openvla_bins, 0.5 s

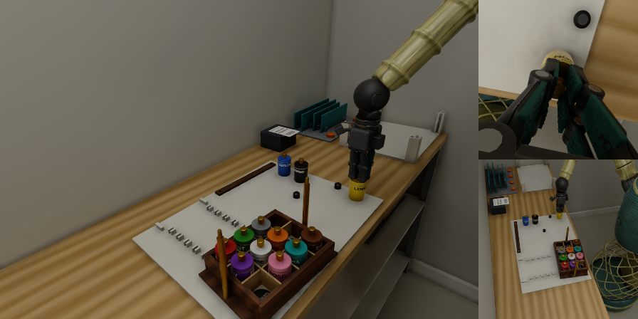R 356 40 852, 5 90 44, 75 -33 57, 11. Base. Camera 1390, -6 -89 -44

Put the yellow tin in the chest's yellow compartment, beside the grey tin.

118 115 116 128 128 128 1 128 128 128
